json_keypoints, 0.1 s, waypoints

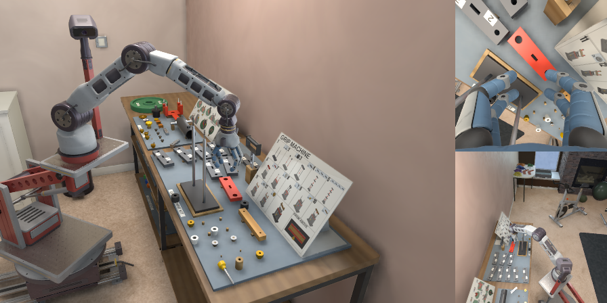R 948 127 158, 0 1 -100, 100 0 0, 46, tips 18 -31 147, 18 31 147, -18 31 147, -18 -31 146. Base. Camera 1399 -957 798, -34 83 -44, 92 40 4
{"arm": {"points": [948.6, 125.9, 277.7, 915.5, 127.0, 157.8, 981.2, 127.0, 157.6], "thumb": [18.4, -30.5, 146.8], "index": [18.4, 31.1, 146.9], "middle": [-18.4, 31.1, 146.9], "ring": [-18.4, -30.6, 146.3]}, "base": [0.0, 0.0, 0.000]}

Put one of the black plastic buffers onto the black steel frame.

{"arm": {"points": [948.0, 125.7, 277.7, 915.0, 126.6, 157.7, 980.9, 126.7, 157.6], "thumb": [18.4, -30.8, 146.9], "index": [18.4, 31.5, 147.0], "middle": [-18.4, 31.5, 147.0], "ring": [-18.4, -30.9, 146.0]}, "base": [8.4, 8.2, -0.032]}
